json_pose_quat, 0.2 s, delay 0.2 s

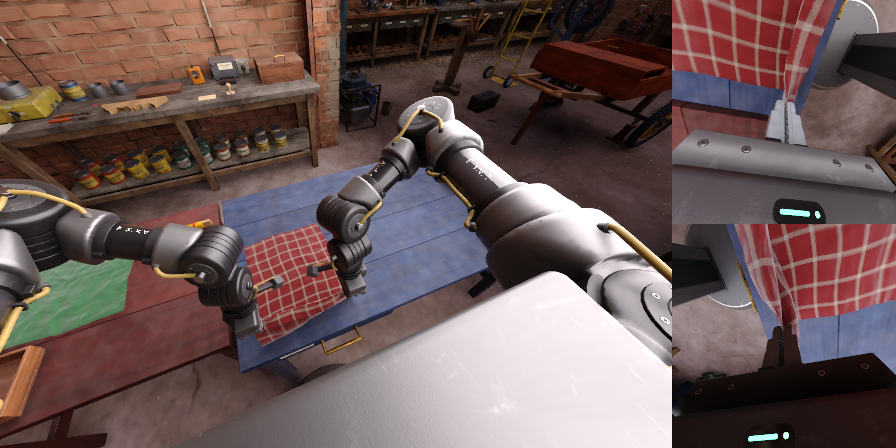R 343 -148 898, -4 0 -100, 100 0 -4, 3. L 345 101 898, -5 1 -100, -100 0 5, 2. Base. Camera 120 -28 1507, 58 -23 -78, -37 -93 0
{"right": {"position": [0.343, -0.148, 0.898], "rotation": [0.015, -0.706, -0.708, 0.013], "gripper": 0.003}, "left": {"position": [0.345, 0.101, 0.898], "rotation": [0.014, 0.708, -0.705, -0.021], "gripper": 0.002}, "base": [0.000, 0.000, 0.000]}

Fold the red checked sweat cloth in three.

{"right": {"position": [0.383, -0.146, 0.883], "rotation": [0.049, -0.704, -0.707, 0.046], "gripper": 0.002}, "left": {"position": [0.385, 0.103, 0.882], "rotation": [0.049, 0.707, -0.704, -0.053], "gripper": 0.000}}
